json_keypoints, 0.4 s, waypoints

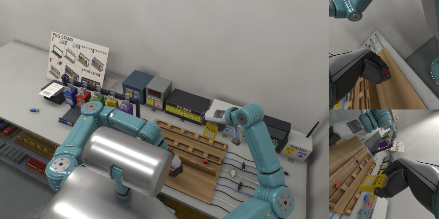R 559 -114 247, 39 5 -92, 3 100 6, 47, tips 16 15 125, 21 77 125, 4 78 125. L 377 -26 71, 1 0 -100, -7 100 0, 10, tips 15 -34 124, 21 -59 125, 4 -59 125. Base. Camera -107 -213 948, 64 31 -70, 47 -88 5
{"right": {"points": [511.9, -119.3, 357.4, 558.0, -147.5, 245.1, 560.1, -80.2, 249.3], "thumb": [15.6, 14.9, 124.8], "index": [21.1, 77.3, 125.3], "middle": [4.0, 77.6, 125.4]}, "left": {"points": [376.5, -25.4, 191.0, 376.3, -10.9, 71.0, 378.5, -40.3, 71.1], "thumb": [15.1, -34.4, 123.8], "index": [20.9, -58.6, 124.9], "middle": [3.8, -59.2, 124.9]}, "base": [0.0, 0.0, 0.000]}

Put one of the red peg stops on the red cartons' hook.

{"right": {"points": [510.9, -118.9, 357.4, 557.3, -139.9, 245.6, 558.9, -87.1, 248.9], "thumb": [16.1, 23.8, 124.1], "index": [21.0, 71.8, 124.7], "middle": [4.1, 74.3, 124.3]}, "left": {"points": [383.0, 16.2, 242.6, 407.4, 21.3, 124.8, 408.1, 1.3, 125.8], "thumb": [16.1, -43.7, 120.9], "index": [20.4, -52.2, 122.6], "middle": [4.3, -56.8, 123.4]}}
